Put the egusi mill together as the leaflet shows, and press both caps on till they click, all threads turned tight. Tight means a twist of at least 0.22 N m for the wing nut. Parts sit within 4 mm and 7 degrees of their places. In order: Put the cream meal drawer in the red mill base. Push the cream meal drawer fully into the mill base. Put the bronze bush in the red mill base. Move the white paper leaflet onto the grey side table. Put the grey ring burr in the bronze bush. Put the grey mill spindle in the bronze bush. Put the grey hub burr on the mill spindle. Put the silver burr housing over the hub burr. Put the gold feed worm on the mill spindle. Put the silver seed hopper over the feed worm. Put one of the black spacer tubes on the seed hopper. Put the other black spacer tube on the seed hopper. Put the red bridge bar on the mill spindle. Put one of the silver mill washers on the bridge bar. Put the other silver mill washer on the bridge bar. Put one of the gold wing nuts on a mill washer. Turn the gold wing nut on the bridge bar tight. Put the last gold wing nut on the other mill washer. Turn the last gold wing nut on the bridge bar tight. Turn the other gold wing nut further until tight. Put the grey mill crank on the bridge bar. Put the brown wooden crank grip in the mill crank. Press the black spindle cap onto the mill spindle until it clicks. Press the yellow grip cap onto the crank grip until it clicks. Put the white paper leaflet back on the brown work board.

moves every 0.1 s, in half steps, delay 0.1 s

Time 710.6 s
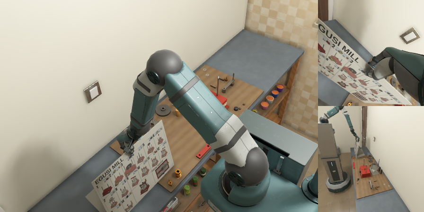C546 R436770440510599492425513565000t515539624i524552626m506552625e480633403

B556500500
B550500500
B542500500
B534500500
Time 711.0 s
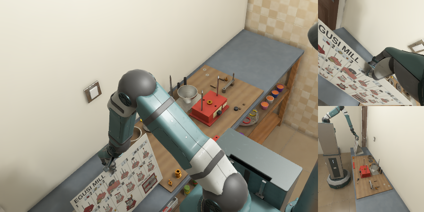C546 R420770423510599492425513565000t515539624i524552626m506552625e465633387

B525500500
B516500500
B507500500
hold
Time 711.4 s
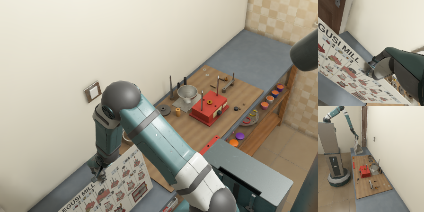C546 R414770416510599492425513565000t515539624i524552626m506552625e459633381

hold
hold
hold
R498518499
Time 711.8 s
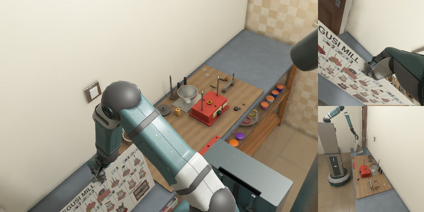C546 R414770417510599492425513565000t515539624i524552626m506552625e460633382

R497538505498500499500
R487544513494500494500
R476538523492500490500
R468528529489500488500
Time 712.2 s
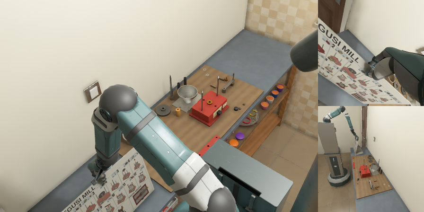C546 R411778419514598488426518564000t515539624i524552626m506552625e455641385

R463520533488502485500
R463518533486502484500
R465518533488500485500
R471516527490500489500
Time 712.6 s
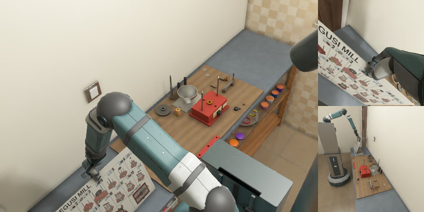C546 R405782425523595479429531563000t515539624i524552626m506552625e452650389

R477514521492500490500
R483512515493500493500
R485510512496500495500
R491506506
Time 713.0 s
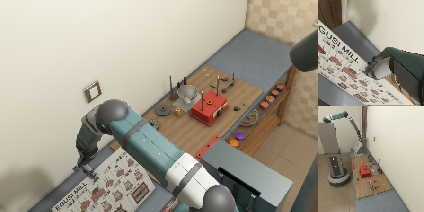C546 R400785429530592474431539561000t515539624i524552626m506552625e449658391

R498502503498500499500
hold
R501500498500500500500
Rt502511497i498494498m500495498
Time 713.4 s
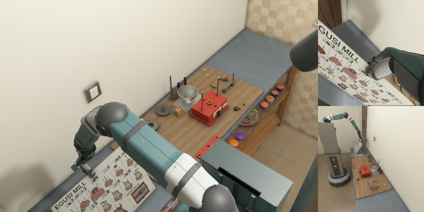C546 R400785430531591473431541560000t515539624i524552626m506552625e449659391

Rt501504499i499498499m500498499
Rt500499500i500501500m500501500
Rt500497500i500503500m500503500
Rt500495500i500505500m500505500
Rt500483500i500518500m500520500
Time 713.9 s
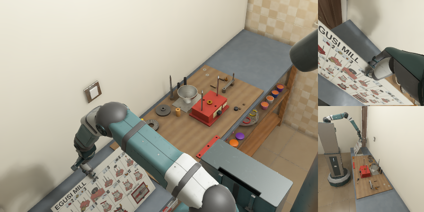C546 R400785429531591473431541560003t515536624i523554626m506554625e449659391

Rt500481500i500520500m500520500
Rt500486500i500517500m500517500
hold
hold
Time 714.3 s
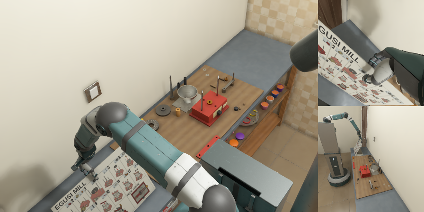C546 R400785429530591473431541560041t515519625i523574626m506574626e449659391

hold
hold
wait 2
R493478507t500490500i500511500m500510500
R484454514t500478500i500523500m500522500
